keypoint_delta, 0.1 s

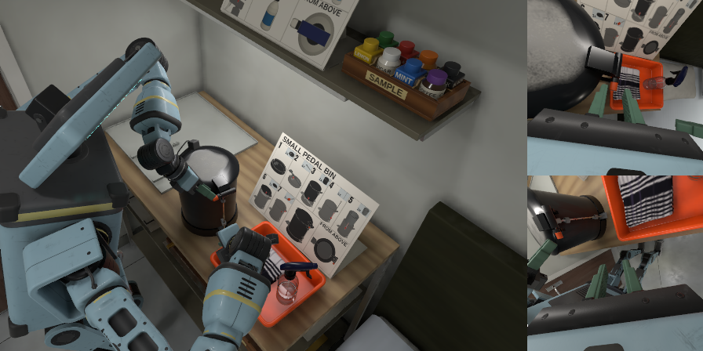R -57 884 585, -30 81 50, 48 58 -66, 28. L -122 871 772, 60 79 10, 48 -26 -84, 28. Base. Camera 1137, 3 72 70, 100 -5 0

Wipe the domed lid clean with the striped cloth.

R517493540505506510540527456 L483466522498502495500502495 B500500500
